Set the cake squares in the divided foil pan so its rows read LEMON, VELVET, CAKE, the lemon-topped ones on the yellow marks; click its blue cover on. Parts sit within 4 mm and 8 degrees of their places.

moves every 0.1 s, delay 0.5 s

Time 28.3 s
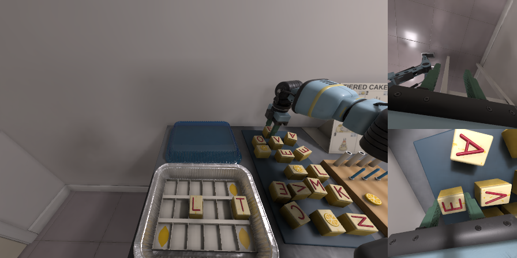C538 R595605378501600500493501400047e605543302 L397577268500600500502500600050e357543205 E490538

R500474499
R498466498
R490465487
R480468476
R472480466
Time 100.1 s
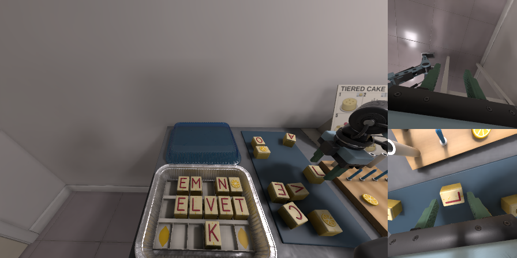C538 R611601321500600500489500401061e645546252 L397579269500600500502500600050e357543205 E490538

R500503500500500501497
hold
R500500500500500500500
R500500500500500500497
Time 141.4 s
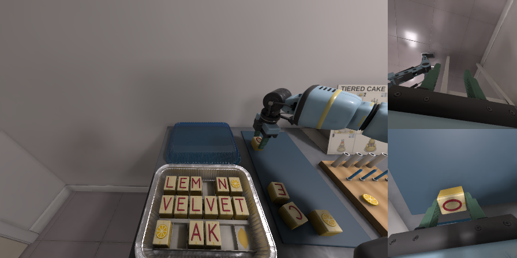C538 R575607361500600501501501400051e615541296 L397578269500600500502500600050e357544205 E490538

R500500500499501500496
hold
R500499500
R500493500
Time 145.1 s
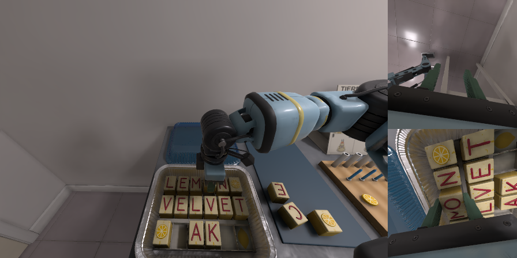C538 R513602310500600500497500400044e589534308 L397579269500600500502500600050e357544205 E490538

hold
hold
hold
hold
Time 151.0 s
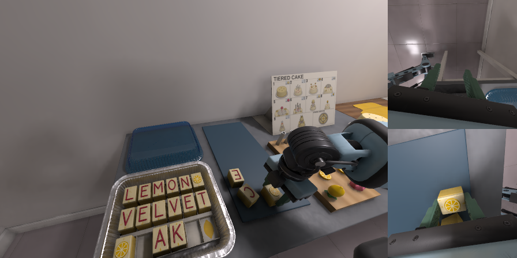C538 R563607303500600500524500403048e634543276 L397579269500600500502500600050e357544205 E490538

R500493500
R500484500
R500474500
R497467499e498486501 Le500500501
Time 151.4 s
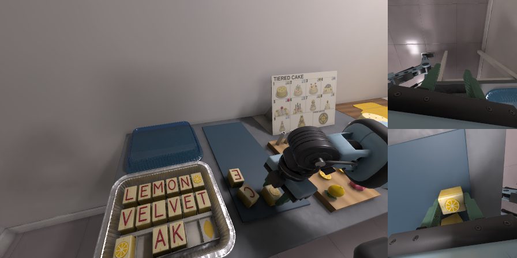C538 R563607303500600500524500403045e634543276 L397579269500600500502500600050e357544205 E490538

R483465497
R466470493
R450482489
R441493485e450480546
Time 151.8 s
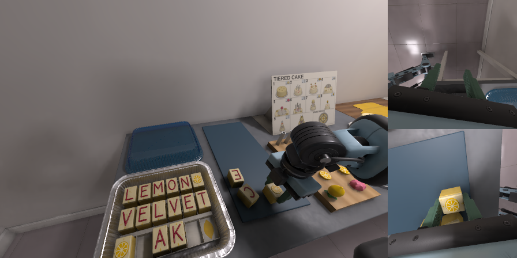C538 R563600303500600501524501403043e635541275 L397579269500600500502500600050e357544205 E490538

R439499479e443481544
R442500474500501500500e441483538
R449503472e443487530
R456505473e449491523
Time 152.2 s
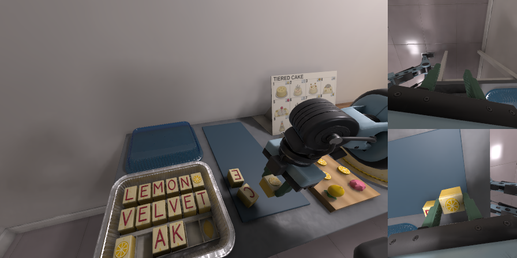C538 R550588300500600501524501403043e625533286 L397579269500600500502500600050e357544205 E490538

R465509479e457498517
R472512486e464501512
R481511492
R488508495
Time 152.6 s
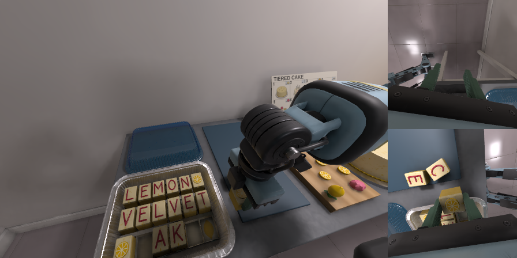C538 R525588290501600501523501403043e600526302 L397579269500600500502500600050e357544205 E490538

R495505498
R499502500500500501500
hold
hold
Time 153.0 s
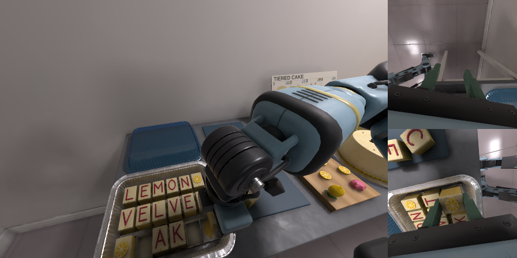C538 R512592283501600501523501403043e583525308 L397578269500600500502500600050e357544205 E490538

R500507500
R499514500499501500500
R499519499
R500519500
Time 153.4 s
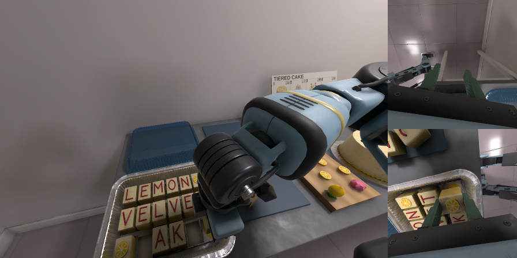C538 R511594282500600501523501403043e582526309 L397578269500600500502500600050e357544205 E490538

R500517500
R500515500
R500512500
R500509500
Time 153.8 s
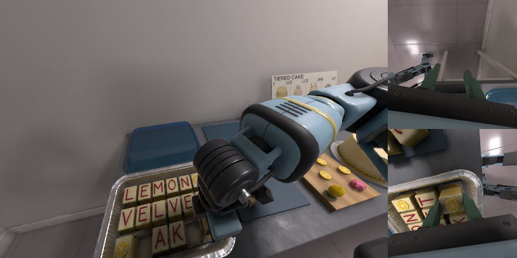C538 R511599282500600500522500403043e581529310 L397578269500600500502500600050e357544205 E490538

R500507500
R500505500500500500512
hold
hold
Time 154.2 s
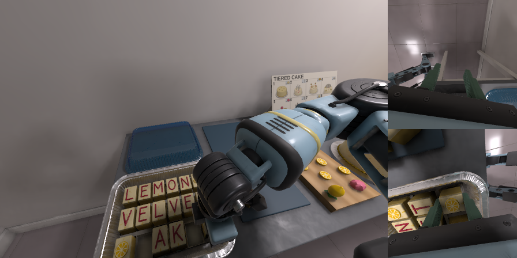C538 R511606282500600500522500403043e580534311 L397578269500600500502500600050e357544205 E490538

hold
hold
hold
R500492500e501493500
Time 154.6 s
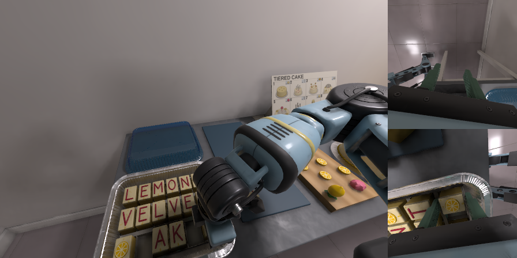C538 R511608282500600500522500403055e580535311 L397578269500600500502500600050e357544205 E490538

R500484500e502487498 Le500500500
R501478500e505485497
R502476502500501500500e507485496
R504479505500508500500e509486495
R506485508500517500506
R507490511500527500500
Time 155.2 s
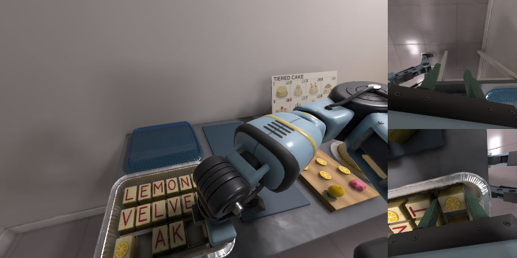C538 R511605282500600500522500403055e580533310 L397579269500600500502500600050e357544205 E490538

R509493513500534500500
R510495514499538500500e516494494
R510496514500539500500
R510498514500538500500
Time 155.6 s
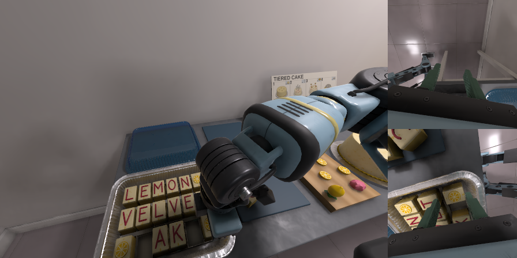C538 R512595284500600500510500400061e584527308 L397578268500600500502500600050e357544205 E490538

R510499514500538500500
R510500515500538500500e512496494
R510500515500538500500
R510500514500538500500
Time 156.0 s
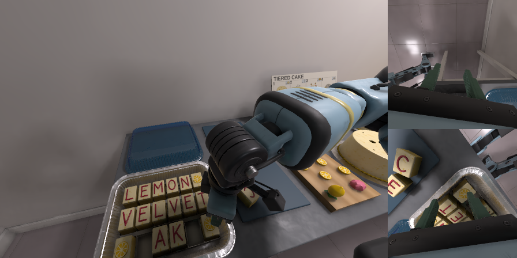C538 R516593290500600500456500410061e591525306 L397579269500600500502500600050e357544205 E490538

R510500514500538500500
R510500514500539500500
R510500514500539500500e509495494
R510500514500538499500e508495495
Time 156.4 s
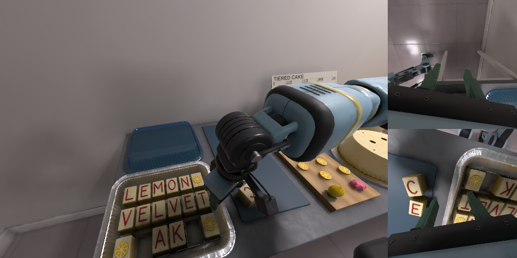C538 R521593296499600500415499448061e596524303 L397578268500600500502500600050e357544205 E490538

R510500514500538500500e508498495
R510501514500538500500
R510501515501538500500
R510502514501538500500
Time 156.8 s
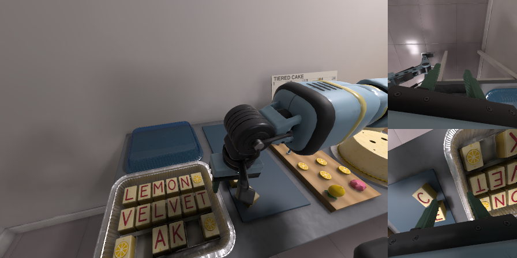C538 R525593302499600500400499504061e601524301 L397578269500600500502500600050e357544205 E490538

R510503514500538500500
R510505514500538500500e504500497
R510506513500538500500e503498497
R508505511500533500500
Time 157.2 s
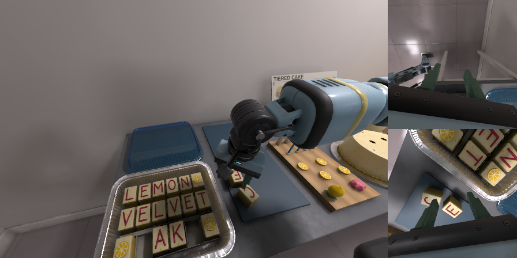C538 R530593309500600500418500558061e605524299 L397579269500600500502500600050e357544205 E490538

R507504509500525500500
R504503506500514500500
hold
hold
